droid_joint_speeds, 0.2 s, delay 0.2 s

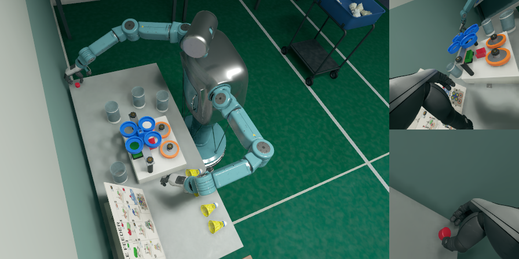R joints 96 36 -105 50 72 -41 44, 730 -368 44, 0 0 -100, 97 -25 0, 39, tips 15 20 124, 22 74 125, 4 74 125. L joints 64 99 -47 93 124 -69 -52, 439 501 222, 0 -1 -100, -72 70 0, 85, tips 15 3 125, 21 -97 126, 4 -96 125. Torso joints 190. Base. Camera 652 820 1330, -31 -43 -85, -91 39 13

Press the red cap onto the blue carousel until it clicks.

[-0.07, -0.02, 0.01, -0.05, -0.02, 0.06, 0.01, 0.72, 0.001, 0.006, 0.000, 0.001, -0.012, 0.000, 0.000, -0.013, 0.000, 0.00, 0.00, 0.00, 0.00, 0.00, 0.00, 0.00, 0.12, 0.000, 0.000, 0.000, 0.000, 0.000, 0.000, 0.000, 0.000, 0.000, 0.000, 0.000, 0.000, 0.00]
